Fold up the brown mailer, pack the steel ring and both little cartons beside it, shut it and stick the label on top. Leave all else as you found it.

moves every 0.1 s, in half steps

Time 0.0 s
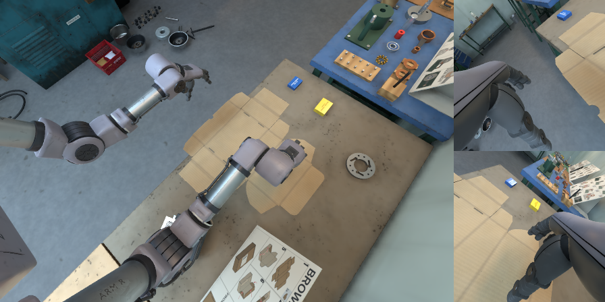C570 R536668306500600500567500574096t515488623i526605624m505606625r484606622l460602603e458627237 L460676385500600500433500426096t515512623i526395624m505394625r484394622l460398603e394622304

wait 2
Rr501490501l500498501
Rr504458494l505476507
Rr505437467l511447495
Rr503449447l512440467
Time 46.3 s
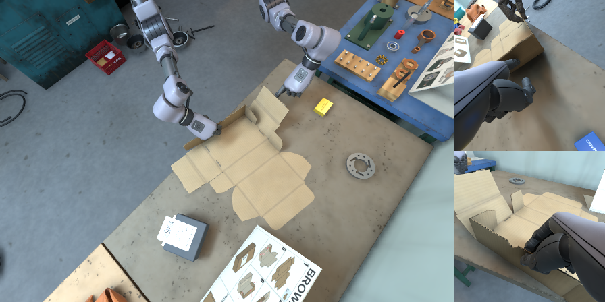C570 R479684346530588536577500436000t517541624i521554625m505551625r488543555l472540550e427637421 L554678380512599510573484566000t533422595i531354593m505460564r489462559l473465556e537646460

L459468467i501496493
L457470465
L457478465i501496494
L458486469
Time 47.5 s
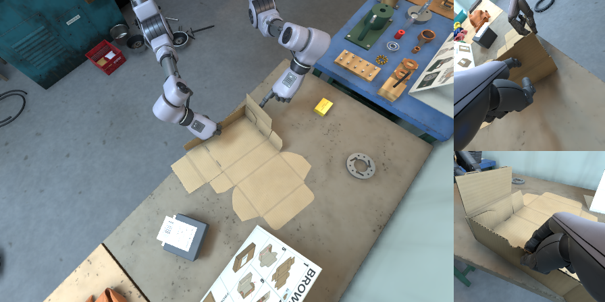C570 R479684346530588536577500436000t517541624i521554625m505551625r488543555l472540550e427637421 L541671370512599510573485566000t533422595i530360600m505460564r489462559l473465556e526644449

Li499504505
Li500501502
Li501495496
Rt504538479i498481491m500482489 L500500502i501489487
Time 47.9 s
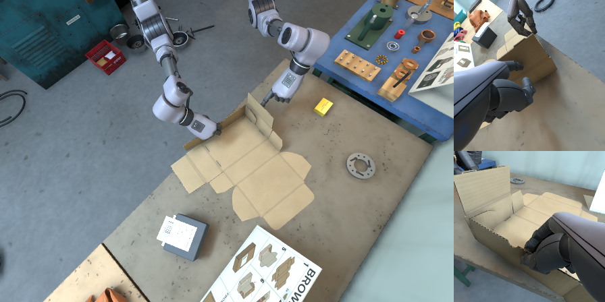C570 R479684346530588536577500436000t517541624i521554625m505551625r488543555l472540550e427637421 L541672370512599510573485566000t533422595i529364605m505460564r489462559l473465556e526644449

R497516506502504502500t501519492i499491496m500491495 L513490506500502500500i501491489
R497516506502508502500t500499500i500499500m500499500 L532476512500506500500i501495494
R499510506500508502500i500501500m500501500 L548466514500508500500i501495494
R503500504500506502500 L550464515502508500500
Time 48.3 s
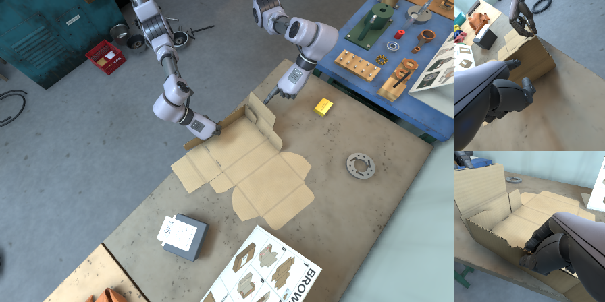C570 R479685347531588535574501433000t517539625i521555625m505552625r488543555l472540550e428639423 L547667372512599510576484564000t533422595i531355595m505460564r489462559l473465556e532642450

R504476501t500501500i500501500m500501500 L540466515502506500500i501496494
R504452497500502500500t500500499i500502500m500501500 L530464512i501496494
R502438498t500496499i500505500m500506499r500499501l500500501 L522466513i501496493
R500438500t499491499i501509500m500511499r500499505l500499504 L518468514i501496493
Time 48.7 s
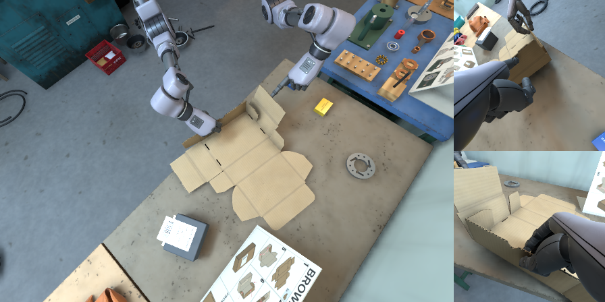C570 R480678346532588535573501431002t517538625i521556625m505553625r488543555l472540550e429638424 L554661375513599510577484561001t533422595i531352591m505460564r489462559l473465556e540639450

R500454500t498489499i501511500m500512500r500497506l501497505 L512476511i500501500
Rt498489500i501512500m500511501r500498507l501498506 Li500502503
Ri501507500r500499505l500499505 Li500502503
R498500500i500503500r500500504 L500500500
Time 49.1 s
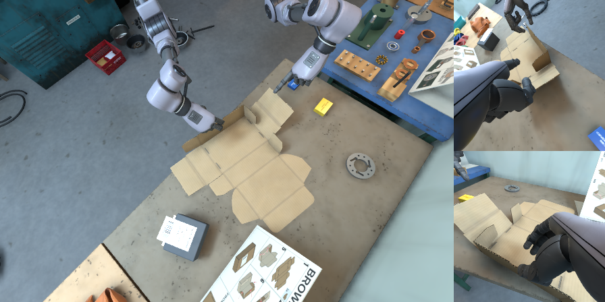C570 R480671347532588535573501431029t515525624i523571625m505568625r489540563l473538557e430638423 L556657377513599510577484561000t533422595i531354594m505460564r489462559l473465556e542638451

Rt500499500i500499500l500500502 Li500500501
Lt500503503i500502503m500500501
Rr500500501 L500502500t498517517i499512513m500501514r500500501
Lt492551531i497524521m500487543r500499503l500499501
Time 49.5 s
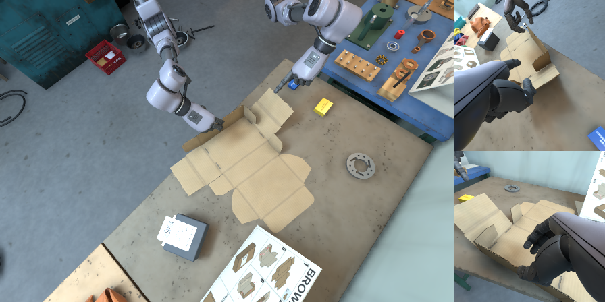C570 R480670347532588535573501431030t515524624i523570625m505569626r489540565l473538559e430638423 L556656377513599510577484561002t533426600i530358599m505461568r489462559l473465556e542638451

Lt488577526i496532524m500453557r500499505l500499502
Lt485571511i497523515m500442544r500498506l500498503
Lt489543498i499512507m500452518l500498503
Lt493519495i499509504m500475501
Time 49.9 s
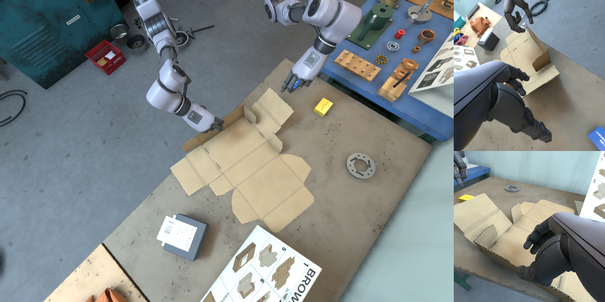C570 R480670347532588535573501431030t515524624i523570625m505569626r489540566l473538559e430638423 L556657377513599510577484561085t520501626i527387621m505413626r489461564l473463558e542638451

Lt497507498m500486499
hold
Lm500496500
Rt515512501i501514501m500492502r500498494l500499495
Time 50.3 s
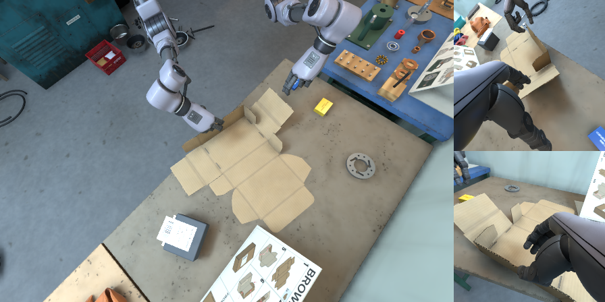C570 R479670347532588535573501431030t515524624i523570625m505569626r489540566l473538559e430638423 L556657377513599510577484561096t515512623i526394624m505394625r489460566l473462560e542638451

Rt517525494i502517501m500485493
Rt513536483i502517500m500485493r500498494l500499496
Rt505536479i502517498m500485492
Rt501531474i502517497m500487491
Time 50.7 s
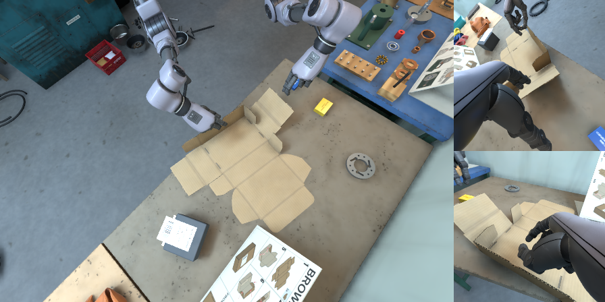C570 R479670347532588535573501431002t531554615i524588626m505554620r489538560l473537554e430638423 L556657377513599510577484561096t515512623i526394624m505394625r489460566l473462560e542638451

Rt500523478i502517497m500487491
Rt500514483i502516495m500488489
Rt500507492i502516494m500489489
Ri502516493m500490488
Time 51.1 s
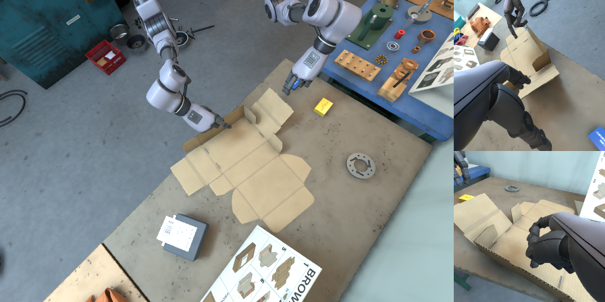C570 R480670347532588535573501431000t532582588i527612620m505536606r489538559l473536554e430638423 L556657377513599510577484561096t515512623i526394624m505394625r489460566l473462560e542638451

Rt500501499i502515492m500491488
Ri502514491m500493489
Ri501511492m500496491
Ri501510491m500499493
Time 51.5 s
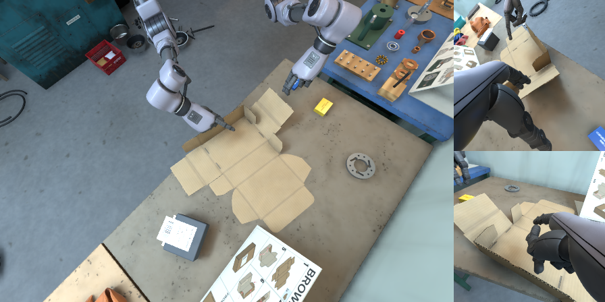C570 R480670347532588535573501431000t532583587i529631610m505526592r489538559l473536554e430638423 L556657377513599510577484561096t515512623i526394624m505394625r489460566l473462560e542638451

Ri501508492m500501495
Ri501508491m500501495
Ri501507492m500501495
R500498500m500501495
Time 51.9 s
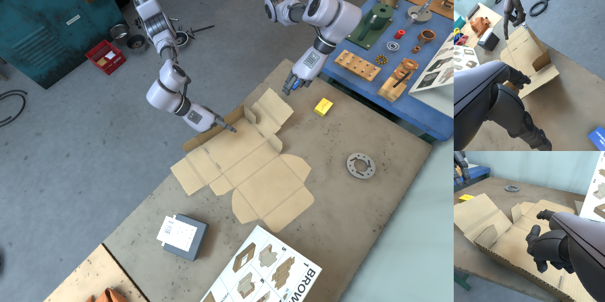C570 R480670347532588535573501431000t532583587i530641599m505527584r489538559l473536554e430638423 L556657377513599510577484561096t515512623i526394624m505394625r489460566l473462560e542638451

Ri500502498m500501495
Rm500502495
Rm500502495
R496500503m500502496 L494500497500500502500t500499500i500502500m500502500
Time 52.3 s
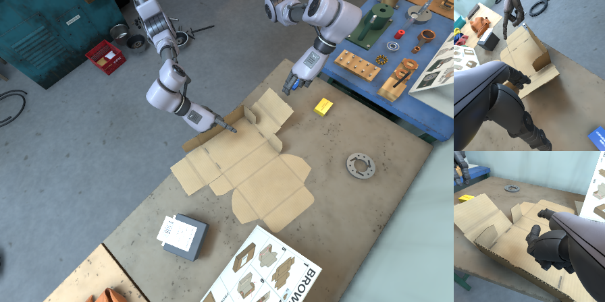C570 R479670347532588535573501431000t532583587i530643597m505529578r489538559l473536554e430638423 L556657377513599510577484561096t515512623i526394624m505394625r489460566l473462560e542638451

R466502521495494507500m500502496 L459508483501496510500t500495501i500505501m500506500
R433504539490488513500m500503496 L421516470504490516500t500492501i499507501m500509500
R416508550488486516500m500503496 L402520465506488517500t500490501i499509500m500510500
R416506550490486515500m500503496 L402518461505488520500t500490500i499510500m500510500
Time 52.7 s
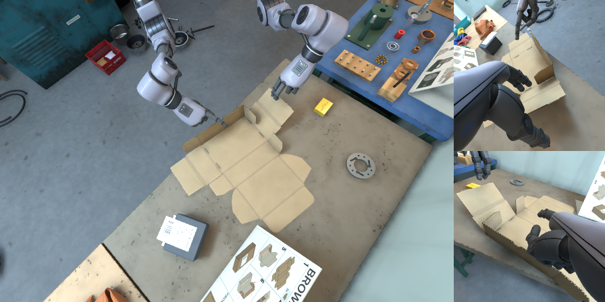C570 R467671353523592531577502436000t532583587i530643597m505533572r489538559l473536554e426644430 L542659371502599514575490565086t515504624i525403626m505402625r489460566l473462560e532639446

R418504549490486515500m500503496 L406518460505488520500t500490500i499510500m500511500
R418506549490486515500m500503496 L406518462505490520500t500489500i499510500m500511500
R416508552488486516500m500503496 L400520463505490520500t500489500i499511500m500511500
R416506550488486516500m500503497 L402520463505488520500t500489500i499511500m500511500
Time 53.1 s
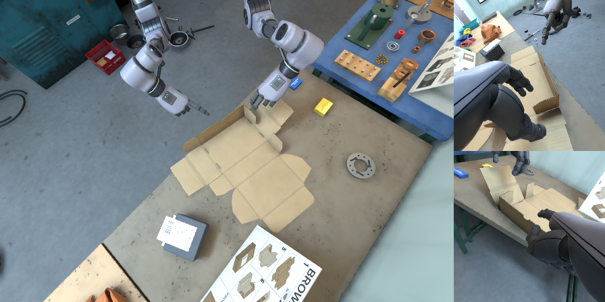C570 R451672362511596525582505443000t532583587i530643597m505536568r489538559l473536554e419651439 L523663363488598517571497570063t515493624i524415625m505415625r489460566l473462560e519639441

R418506549490486515500m500503497 L404518462504488518500t500489500i499511500m500511500
R418506549490486515500m500503498 L406518462504488518500t500490500i499511500m500511500
R416506552490484515500 L402520463505488520500t500490500i500505500m500505500
R416506552490486515500 L404520464505488520500t500498500i500505500m500505500
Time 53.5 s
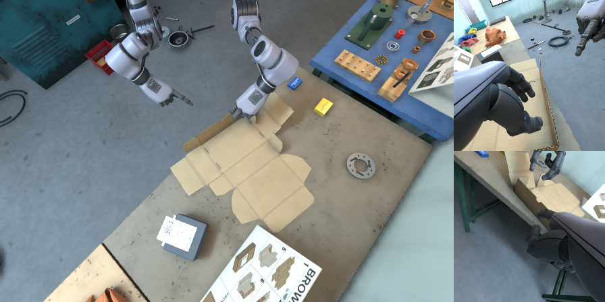C570 R433673373498599516586510450000t532583587i530643597m505540564r489538559l473536554e407657449 L501667355473594519564503577036t515480624i523428625m505428625r489460566l473462560e507637438

R416506552490486515500 L404520462505488520500t500497500
R424506547490486513500 L410518464504490518500
R451504529493492509500 L442512477502494512500t501488497i500506498m500505498r500500498l500500498
Lt500498500i500501500m500501500r500500501l500500499
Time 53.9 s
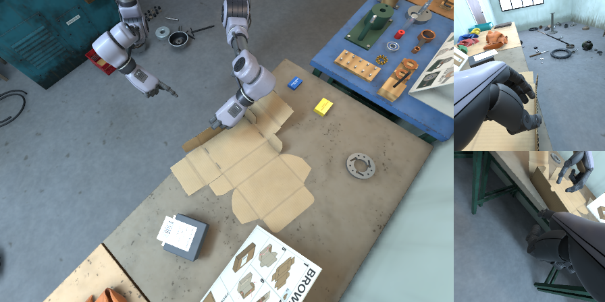C570 R415674383486599507590515458000t532583587i530643597m505540564r489538559l473536554e391659458 L480671347459589521558508581029t515476624i522432625m505432625r489460566l473462560e500634434

R504500499 L506500499i500499500m500499500r500500501l500500501
L504498499m500498501l500500501
hold
Lt500501500
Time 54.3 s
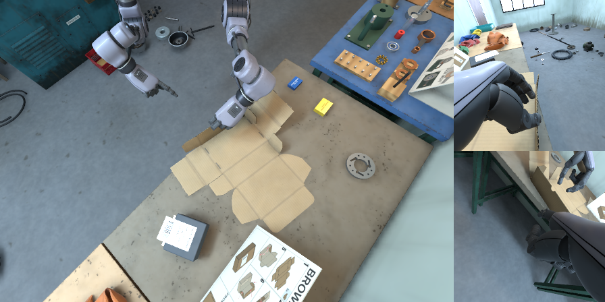C570 R415674383486599506589516458000t532583587i530643597m505540564r489538559l473536554e391659458 L480671347458589519557509582027t515474624i522432625m505432625r489460566l473462560e499634435

R500500500
R498500500 L502498498
hold
hold
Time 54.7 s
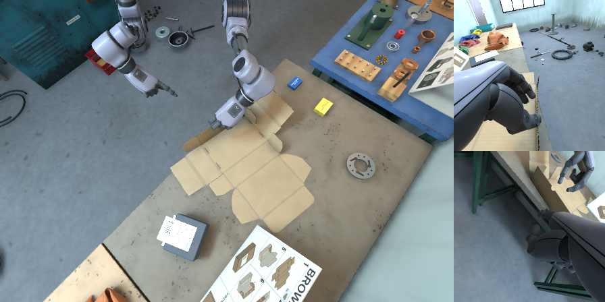C570 R414674383486599507589516458000t532583587i530643597m505540564r489538559l473536554e390659458 L480671347458589519557509582027t515474624i522432625m505432625r489460566l473462559e499634434

L500500500
hold
B500498502
B500493507
B500486514
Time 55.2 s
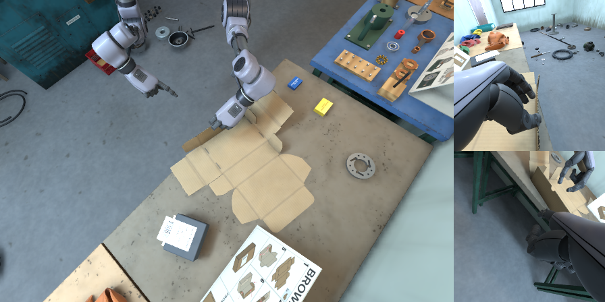C570 R414675383486599506590516459000t532583587i530643597m505540564r489538559l473536554e389659457 L480671347458589519557509582027t515474624i522432625m505432625r489460566l473462559e499634435

R498500498 B500478522
B500471530
B501464538
B501458543
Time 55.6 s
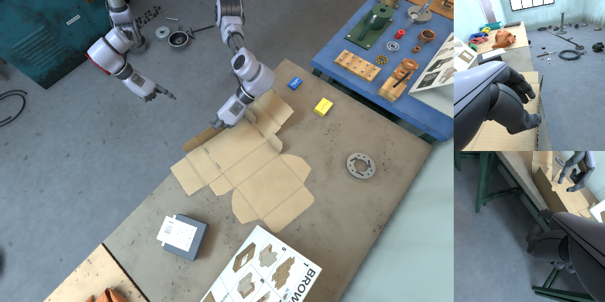C570 R412675377485599505593516467000t532583587i530643597m505540564r489538559l473536554e381659449 L481671347456589515549509587027t515474624i522432625m505432625r489460566l473462559e492634436

B502452549
B502447555
B503443560
B503438566
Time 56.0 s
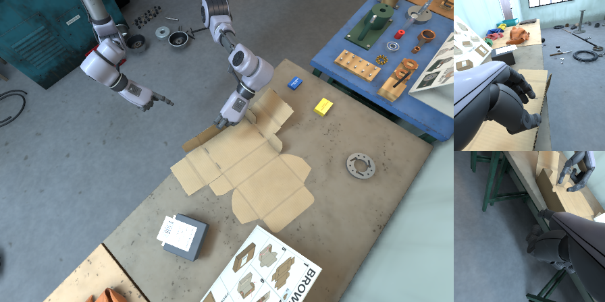C570 R410675366484599503597516482000t532583587i530643597m505540564r489538559l473536554e368659432 L483671348454589508534509593027t515474624i522432625m505432625r489460566l473462559e479634437

B503434569
B503432570
B504430572
B504429574
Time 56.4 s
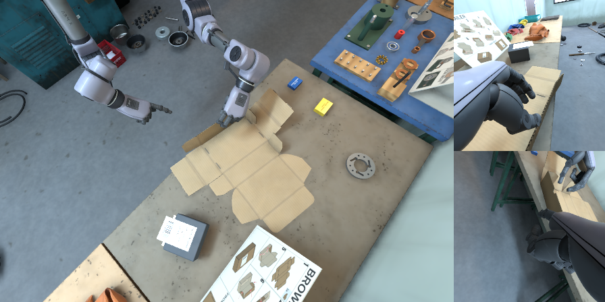C570 R410675353484599500599516501000t532583587i530643597m505540564r489538559l473536554e355659407 L485671349453589499516509598027t515474624i522432625m505432625r489460566l473462559e463634436

B504428575
B504429574
B504431572
B504433571
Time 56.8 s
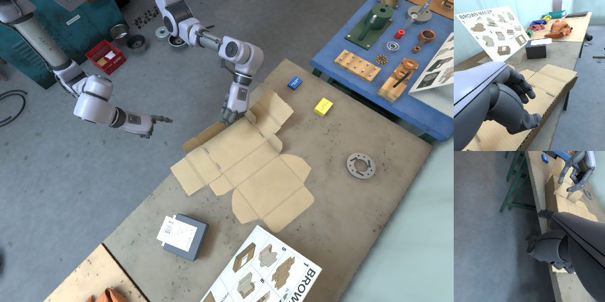C570 R413675336485599496595516525000t532583587i530643597m505540564r489538559l473536554e347659378 L487671351455589488491509599027t515474624i522432625m505432625r489460566l473462559e446634430

B504434569
B503437566
B502441561
B502447555
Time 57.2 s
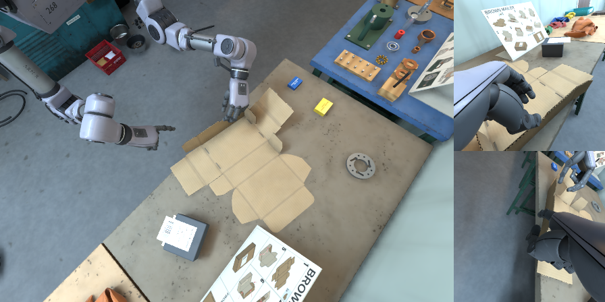C570 R420675323486599493588516544000t532583587i530643597m505540564r489538559l473536554e346659351 L489671352459589479471509595027t515474624i522432625m505432625r489460566l473462559e432634422

B502453548
B501458544
B501466537
B501472530
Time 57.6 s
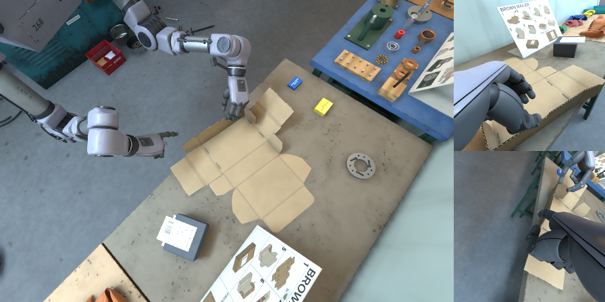C570 R425674315487599491582516555000t532583587i530643597m505540564r489538559l473536554e348659334 L489671354462588473459509591027t515474624i522432625m505432625r489460566l473462559e424634415

B500478522
B500485515
hold
hold
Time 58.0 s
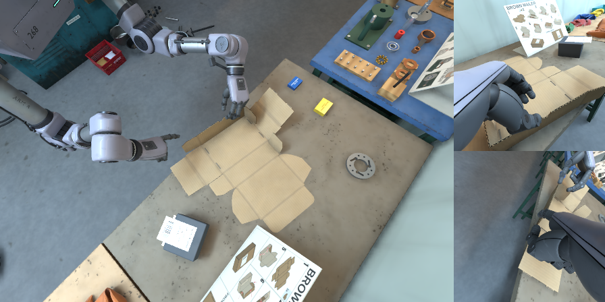C570 R427674313487599490579516559000t532583587i530643597m505540564r489538559l473536554e350659327 L490671354463588472455509589027t515474624i522432625m505432625r489460566l473462559e422634413

hold
hold
hold
hold
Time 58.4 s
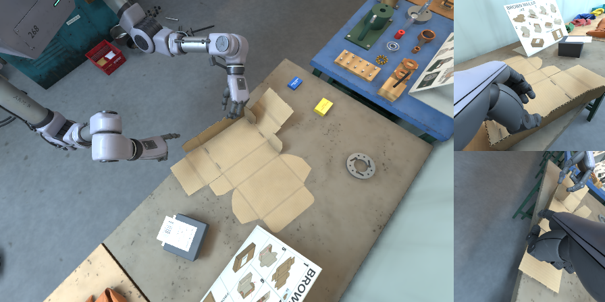C570 R427675313488599491579516559000t532583587i530643597m505540564r489538559l473536554e350659327 L490671354463589472455509589027t515474624i522432625m505432625r489460566l473462559e422634413

hold
L500512502t500498500i500501500m500502500
L500526502498500498500t500495500i500504500m500505500
L498532502
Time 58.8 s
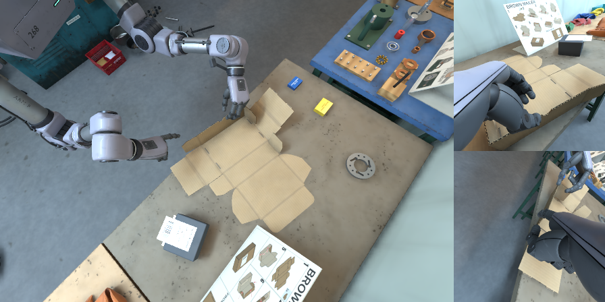C570 R427675313488599491579516559000t532583587i530643597m505540564r489538559l473536554e350659327 L490673355463589471455510589024t515473624i522433625m505434625r489460566l473462559e422634413

L498532502498500498500t500496500i500504500m500505500
L500530502498500498500t500496500i500504500m500505500
L501530504498500498500t500496500i500504500m500505500
L500530502497500496500t500496500i500504500m500505500
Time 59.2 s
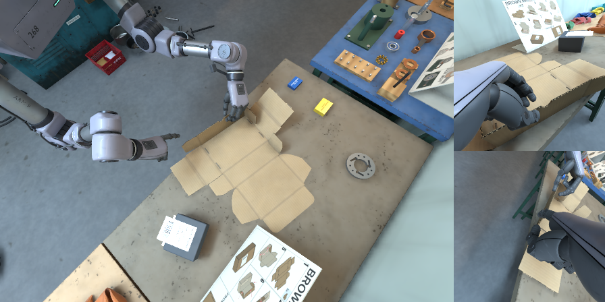C570 R427675313488599491579516559000t532583587i530643597m505540564r489538559l473536554e350659327 L490680355464588470455512589013t515467624i522438625m505440625r489460566l473462559e422635415

L498530502t500496500i500504500m500505500
L498518500t500496500i500504500m500505500
Lt500496500i500504500m500505500
Lt500496500i500505500m500505500
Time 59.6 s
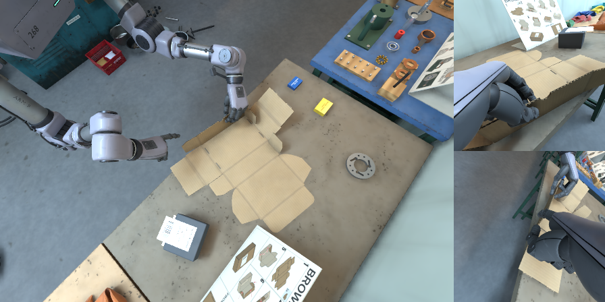C570 R427675313488599491579516559000t532583587i530643597m505540564r489538559l473536554e350659327 L490684355465589470455513589004t515463624i521442625m505446625r489460566l473462559e421635415

Lt500495500i500505500
Lt499500500i500505500m500501500
L500500500t501491497i500503499m500505498r500500499
Lt503476489i499510495m500511493r500500497l500500498
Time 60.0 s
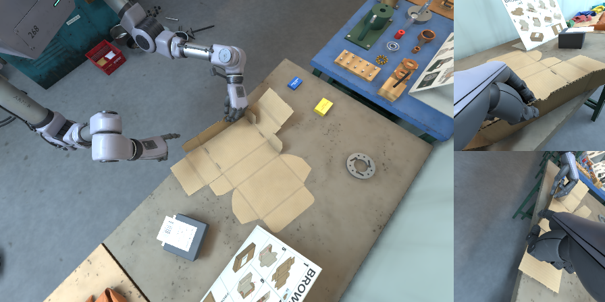C570 R427675313488599491579516559000t532583587i530643597m505540564r489538559l473536554e350659327 L490684355465589469455513589000t515463625i521447626m505448626r489460566l473462559e421635415

Lt505463480i499516491m500517489
Lt505462478i499518491m500518488r500500497l500500497
Li498519491m500519488r500500497
L500500502l500500498
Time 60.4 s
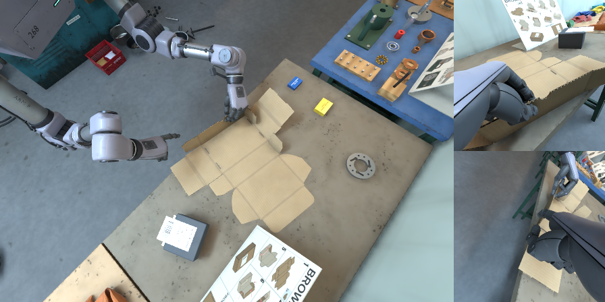C570 R427675313488599491579516559000t532583587i530643597m505540564r489538559l473536554e350659327 L490684355465589469455513588000t515459624i521447625m505449625r489460562l473462556e421635415

L502500502r500500497l500500498
Lr500500497l500500498
hold
Lr500499498l500499498
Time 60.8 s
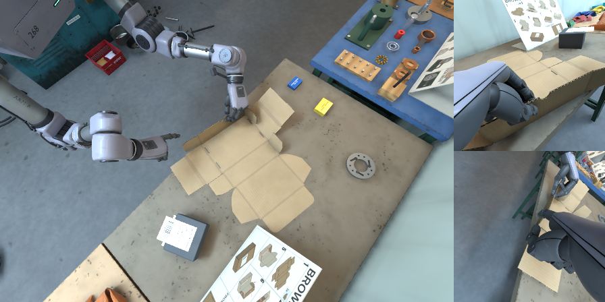C570 R427675313488599491579516559000t532583587i530643597m505540564r489538559l473536554e350659327 L490684355465589469455513588000t515459624i521447625m505449625r489460558l473462554e422635415

hold
B504502504
Lr500499499l500499498 B514508515
B525515527
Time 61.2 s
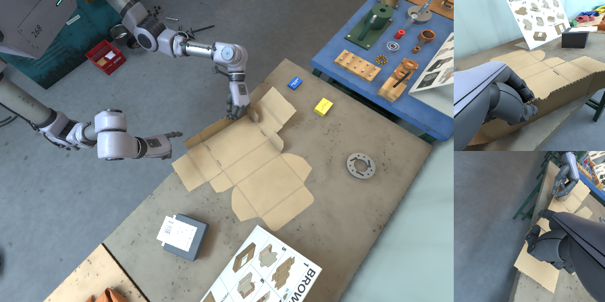C570 R433675316488599490577516562000t532583587i530643597m505540564r489538559l473536554e353659328 L494684360466589468453513587000t515459624i521447625m505449625r488459557l472461552e424635417

B530518532
Lt506464479r500499499l500499499 B525514526
B513507513
hold
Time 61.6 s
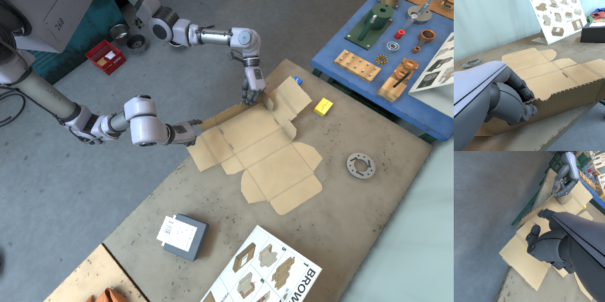C570 R450674326489599490573515566000t532583587i530643597m505540564r489538559l473536554e370659332 L509683373469589466448513584000t514459624i521448625m505448626r488458556l472460551e434635426

L489504495
L498502500500500500500
hold
Lt507464480m500521487
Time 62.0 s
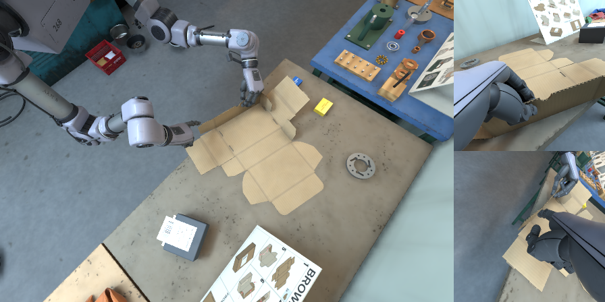C570 R448675325489599490573516566000t532583587i530643597m505540564r489538559l473536554e369659332 L507684372468589466448513584000t514459624i521447625m505448626r488457556l472460550e433635426

L498500500
hold
hold
hold
L500514500
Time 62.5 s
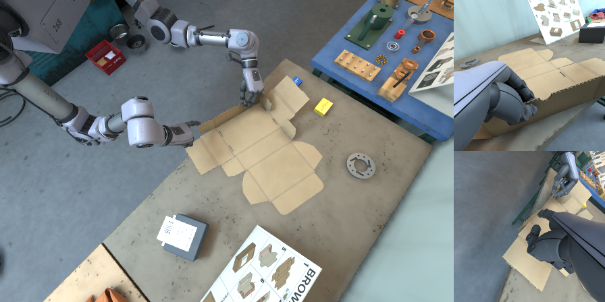C570 R448675325488599490573516566000t532583587i530643597m505540564r489538559l473536554e369659332 L507684372468589466448513584000t515459624i521447625m505448626r488457556l472460550e433635426

L500524500
L500526500507500505500
L498524500514500512500
L498524500518500514500
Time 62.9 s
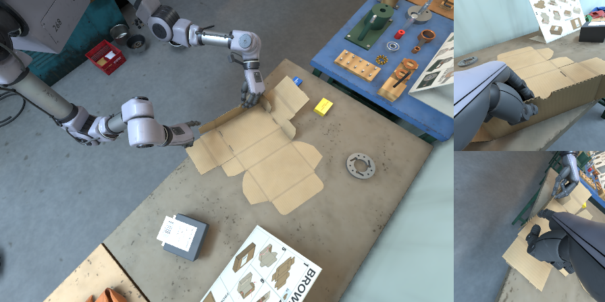C570 R448675324489599489573516566000t532583587i530643597m505540564r489538559l473536554e369659332 L508684371465589469448509585000t516459624i521447625m505448625r488457556l472460550e436632425

L498524498516498514500
L496524499511498509500
Lt505463479m500519488
L494524503
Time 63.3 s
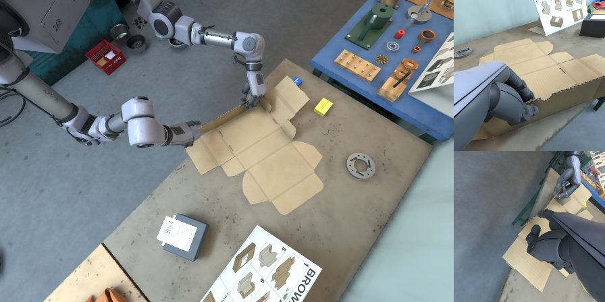C570 R448675325488599490573516566000t532583587i530643597m505540564r489538559l473536554e369659332 L508684371460589475448500585000t516460624i521449625m505449625r488457556l472460550e439628423

hold
hold
Re504506497 L494522503e502506502
R500498500e507514495 Le498518500
Re511522492 Le496530499
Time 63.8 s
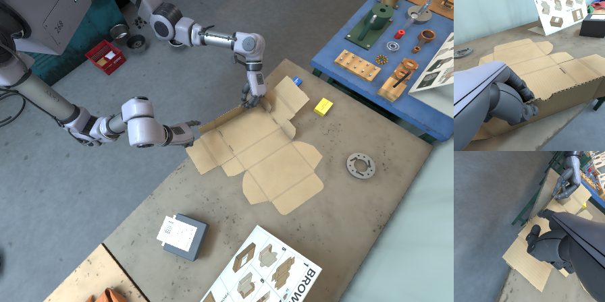C570 R448675325489599490573515566000t532583587i530643597m505540564r489538559l473536554e370660331 L508684371460588475448500585000t516460624i521449625m505449625r488457556l472460550e439629423

Re509520495 Le496526499
R498500498e513528492 L496524503e498534498
Re511524492 Le498528500
hold
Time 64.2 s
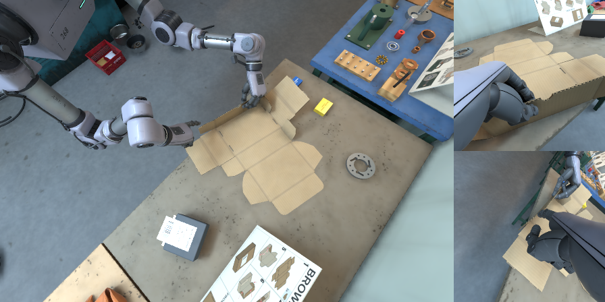C570 R448674325489599489573516566000t532583587i530643597m505540564r489538559l473536554e372664330 L508684371460589475448500585000t516460624i521449624m505449625r488457556l472460550e438635422

hold
hold
hold
R483530526500512500500 L489522506503508504500
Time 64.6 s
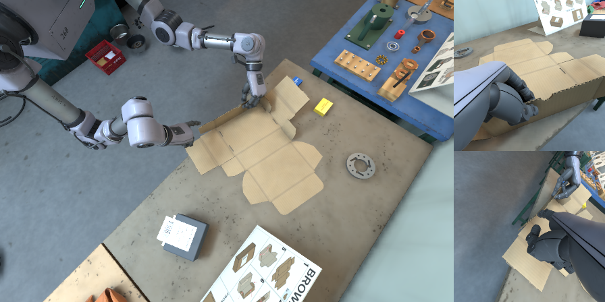C570 R448674325489599489573516566000t532583587i530643597m505540564r489538559l473536554e372664330 L508684371460588475448500585000t516460624i521449624m505449625r488457556l472460550e438635422

R471560552500524500500 L483520506503516504500
R469576553500522502500 L483518508503520504500
R478576531498516502500 L485516506503520504500
R501546490498508500500 L488516502500512502500
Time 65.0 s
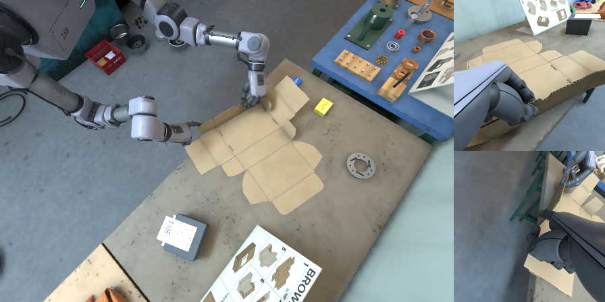C570 R443689334486599492582516554000t532583587i530643597m505540564r489538559l473536554e363666351 L507684372456588482459499591000t515460624i521448625m505449625r488457556l472460550e443629423

R519518463
R532502449
R536500455
R542500464
